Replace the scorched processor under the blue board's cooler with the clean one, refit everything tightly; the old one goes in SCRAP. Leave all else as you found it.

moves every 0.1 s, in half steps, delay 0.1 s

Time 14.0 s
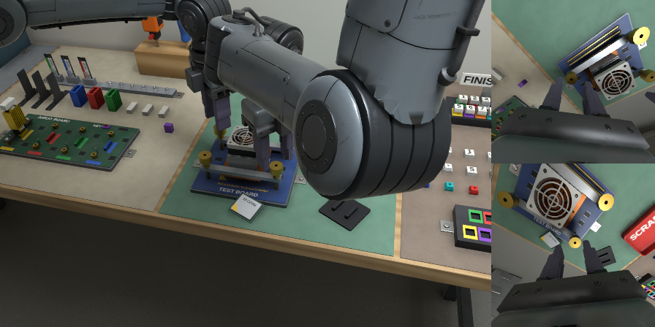C542 R505629394500600500587500549038e520554317 L479629424500600500549500413039e408554395

hold
R504520505 L502520506
R504536509 L503536510
R500534507 L502532509
R500522503 L501522504502500499500
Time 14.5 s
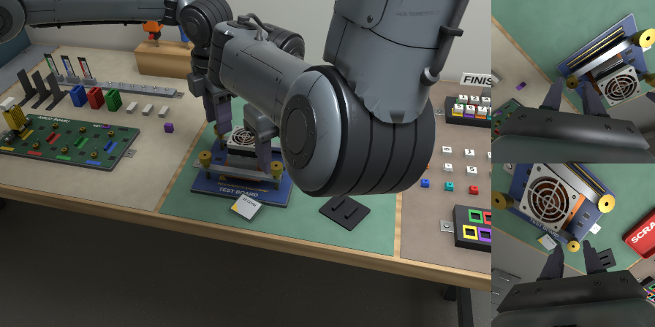C542 R506634395500600500587500549038e515553317 L479634426500600499549500413039e407553398

R502514499 L500514500
R499508498 L499510498
R500504500
hold
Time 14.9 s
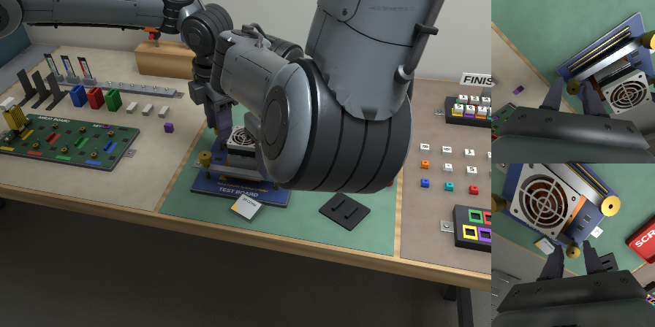C542 R506637395500600500587500549038e513552317 L479637426500600500549500413039e407552399

hold
R500500500500500500462 L500500500500500500461
hold
hold
hold
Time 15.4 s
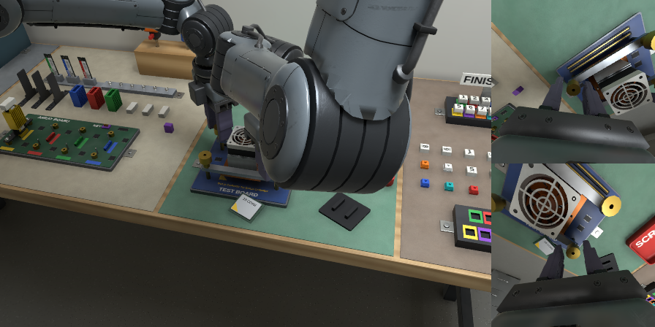C542 R506637395500600500587500549029e513552317 L479637426500600500549500413038e407552399

hold
hold
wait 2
L500500500
Le500488527
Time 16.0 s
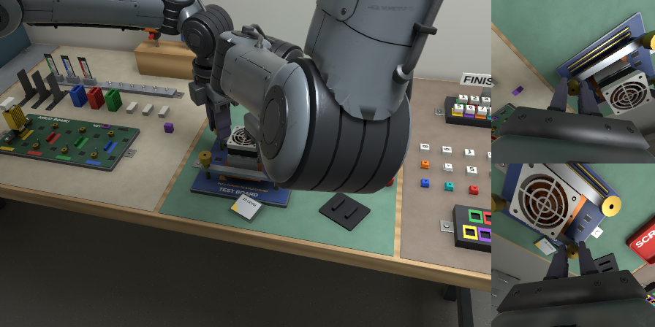C542 R506637395500600500587500549024e513552317 L479637426500600500549500413024e407552399

Le500478550
Le500476554
Le502476553
Le505474554
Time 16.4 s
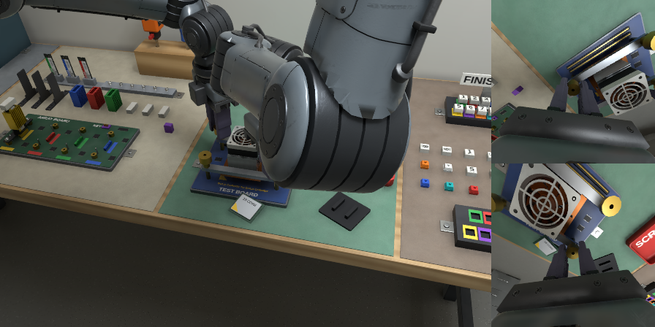C542 R506637395500600500587500549024e513552317 L479637426500600500549500413024e407547410

Le508470551
Le510468550
Le513468548
Le515468546
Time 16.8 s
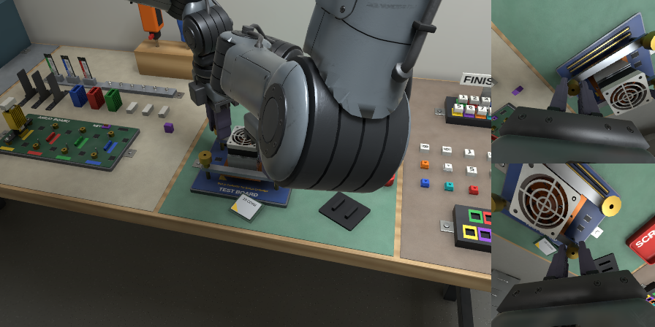C542 R506637395500600500587500549024e513552317 L479637426500600500549500413024e408541421

R500500500500486500500 L500500500500488500500e513474535
R501500502500444500500 L500500500500446500500
R501500502500406500500e574516495 L500500500500406500500
R501500502500392500500 L500500500500392500500
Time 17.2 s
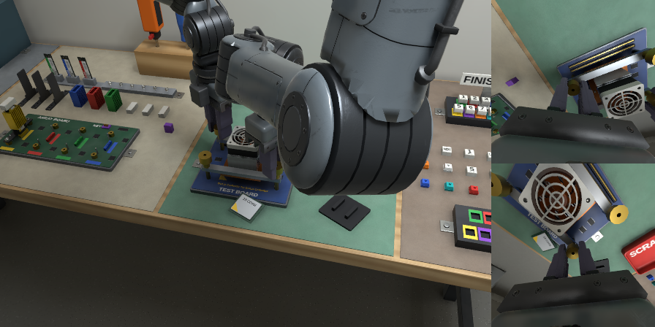C542 R506637395500600500563500578024e521554316 L479637426500600500578500438024e409540422

R500500500500390500500 L500500500500392500500
R500500500500388500500 L500500500500390500500
R500500500500388500500 L500500500500390500500
R500500500500390500500 L500500500500390500500
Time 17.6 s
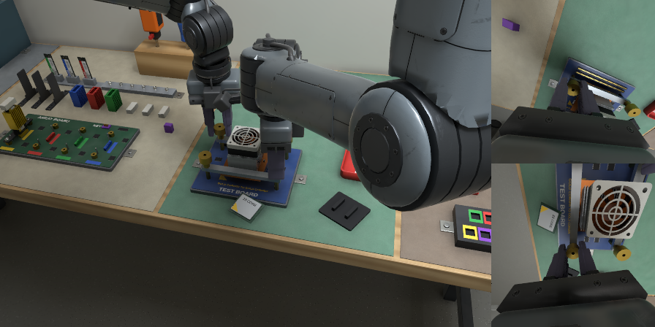C542 R506637395500600500484500599024e534555316 L479637426500600500599500516024e407546412

R500500500500390500500 L500500500500390500500
R500500500502388499500 L500500500500390500500
R500500500502388499500 L500500500500390500500
R500500500500390500500 L500500500500392500500
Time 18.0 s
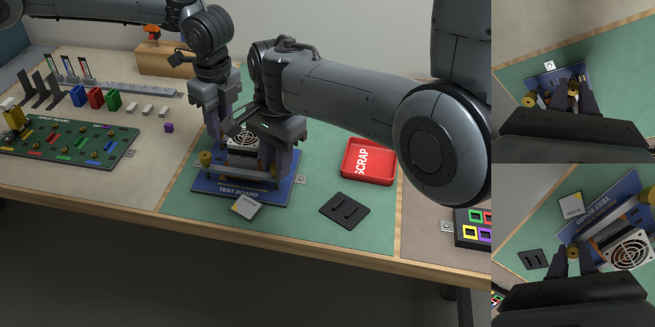C542 R506637395500600500416500554024e543555317 L479637426500600500554500584024e407552399

R500500500500390500500 L501500502500392500500
R500500500500390500500 L501500502500390500500
R500500500500390500500e537500530 L501500502500390500500
R500500500500390500500 L501500502502392499500
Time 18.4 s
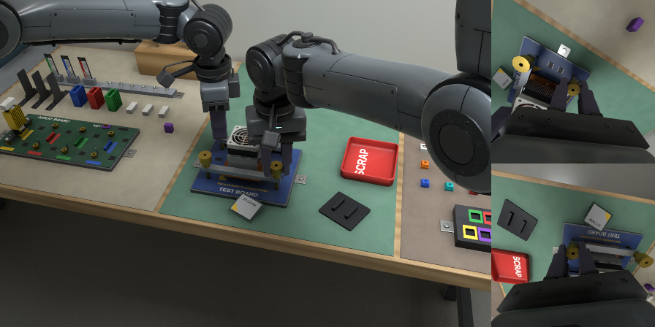C542 R506637395500600500404500473024e550555322 L479637426500600500473500596024e409556385

R500500500500392500500 L501500502502392499500
R500500500500392500500 L501500502502392499500
R500500500500390500500 L501500502502392499500
R500500500500390500500 L501500502500390500500
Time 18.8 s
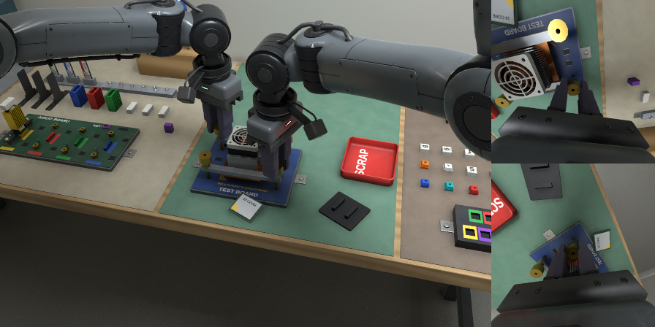C542 R506637395500600500455500410024e557555331 L479637426500600500411500545024e411557375

R500500500500392500500 L501500502500390500500
R500500500500392500500 L501500502502392499500
R500500500500390500500 L501500502502392499500
R500500500500392500500 L501500502500392500500
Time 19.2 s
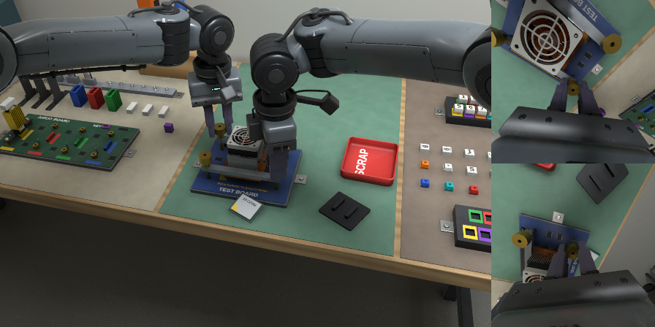C542 R506637395500600500537500407024e565552344 L479637426500600500407500464024e414558368

R500500500500392500500 L501500502500392500500
R500500500500392500500 L500500500502392499500e521498485
R500500500500392500500 L500500500502392499500
R500500500500392500500 L500500500502390499500
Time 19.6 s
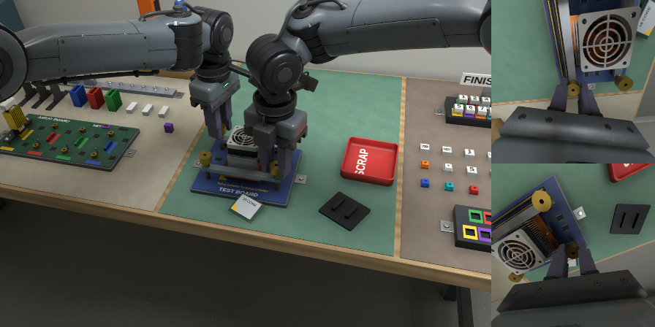C542 R506637395500600500594500465024e571546359 L479637426500600500464500407024e419557364

R500500500500390500500 L500500500502390499500
R500500500500390500500e508476551 L500500500502392499500e539496486
R500500500500392500500 L500500500502392499500
R500500500500392500500 L500500500502392499500e544492485
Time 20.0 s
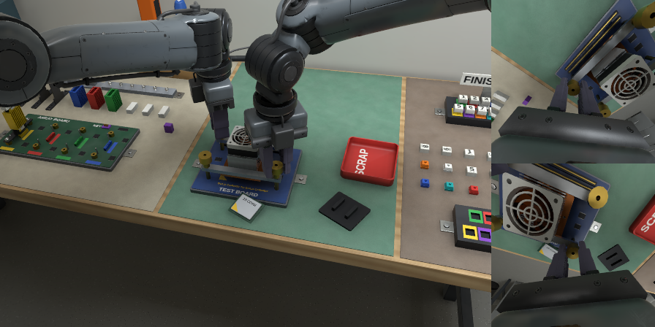C542 R506637395500600500589500546024e574541371 L479637426500600500546500411024e429556361

R500500500499404498512 L500500500500406500512e526494491
R500500500499446498500 L500500500500446500500
R500500500500484500500
hold
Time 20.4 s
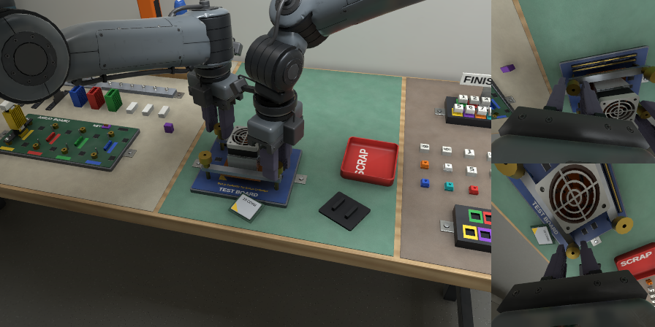C542 R506637395500600500560500580036e574537377 L479637426500600500580500440036e433555360

hold
L500500500500500500500
hold
hold
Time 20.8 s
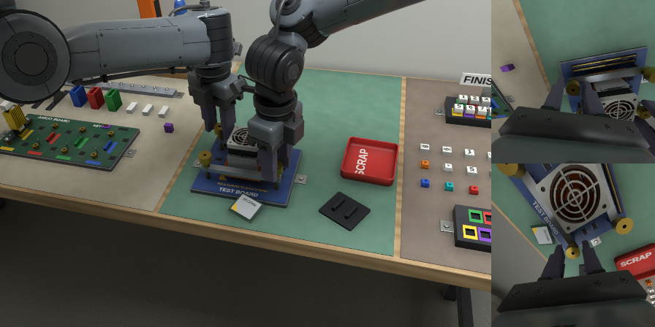C542 R506637395500600500560500580036e574537377 L479637426500600500580500440036e433555360

R500500500500544500500 L500500500500544500500
R500500500500590500500 L500500500500590500500
R499500498500604500500 L497500500500604500500e445510513
R498500501500604500500 L500498500500604500500
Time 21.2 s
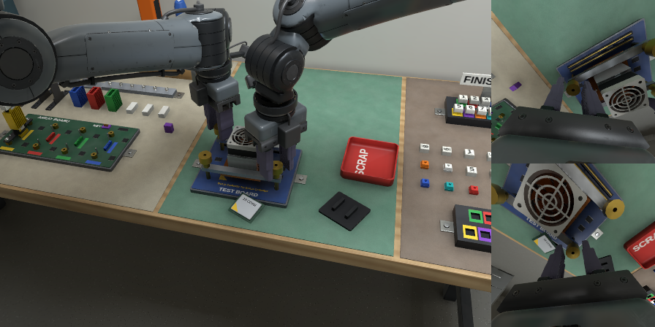C542 R506637395500600500592500539036e573541370 L479637426499600500538500408036e425557362

R500500503500604500500 L500500500500606500500
R501500502500606500500 L501500502499604498500
R502500499502606499500 L500500500499604498500
R500500500502604499500 L500500500499604498500
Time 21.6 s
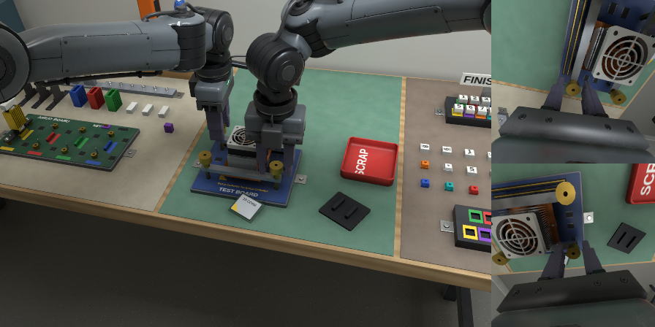C542 R506637395500600500592500460036e571547358 L479637426500600500460500409036e417558365

R498500501500604500500e474526437 L500500500500604500500
R500500500500604500500 L501498502500602500500
R499500498500604500500 L500500500499602498500
R498500501500604500500 L500502500499604498500e483498528
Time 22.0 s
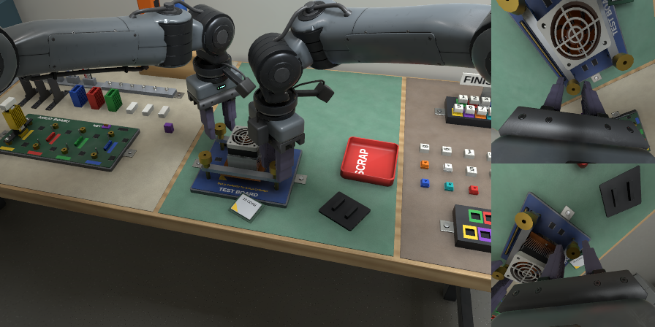C542 R506637395500600500535500406036e565552344 L479637426500600500406500465036e413558369

R498500501500604500500 L500500500500604500500
R498500501502604499500 L498498501500604500500
R502500499502604499500 L502500499498604501500
R500500500500602500500 L500500500498604501500
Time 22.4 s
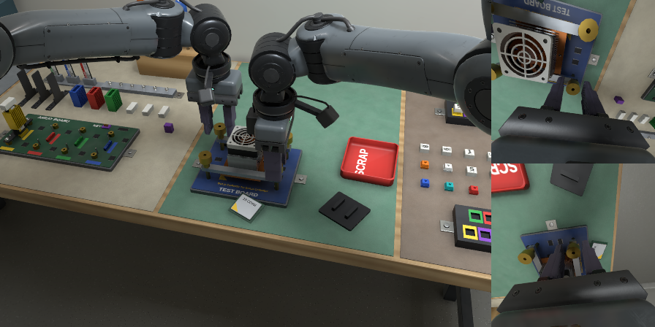C542 R506637395500600500457500410036e557554332 L479637426500600501410499543036e410557377

R498498501500602500500 L501500502500604500500
R500500500502604499500 L500500500500604500500
R500500500502604499500 L500500500498602501500
R501500502500604500500 L500500500498602501500
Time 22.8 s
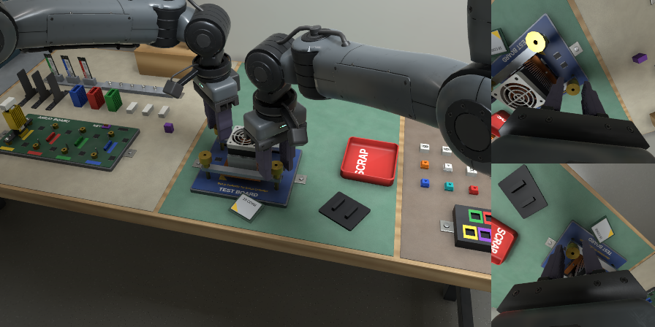C542 R506637395500600500405500468036e551555323 L479637426500600501468499595036e408555388

R498500501500604500500 L500500500500604500500
R500500500502602499500 L500500500498604501500
R500500500502602499500 L500500500498604501500
R501500502500604500500 L501500502499602498500
